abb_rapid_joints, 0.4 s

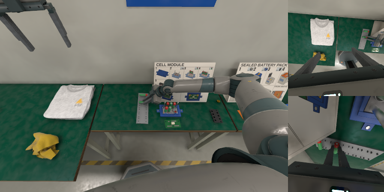R joints 61 44 -95 99 68 -34 -20, 605 -126 825, 26 53 -81, -96 25 -14, 17. L joints 120 38 -102 86 112 -98 47, 637 259 1300, 0 0 -100, 0 -100 0, 128. Torso joints 816. Base. Camera 129 -16 1533, 59 -13 -79, -22 -98 0
T_ROB_R: MoveAbsJ [61.0,44.5,-94.9,99.1,67.8,-33.5,-20.0], vmax, fine, tool0;
T_ROB_R: g_MoveTo 16.8;
T_ROB_L: MoveAbsJ [119.7,38.4,-102.2,86.2,112.4,-98.1,47.0], vmax, fine, tool0;
T_ROB_L: g_MoveTo 128.0;
Set_torso [816.0];
Set_base [0.0,0.0,0.0];

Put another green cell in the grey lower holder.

T_ROB_R: MoveAbsJ [61.6,45.2,-94.0,101.9,64.2,-36.2,-14.9], vmax, fine, tool0;
T_ROB_R: g_MoveTo 0.4;
Set_base [0.1,0.0,0.0];
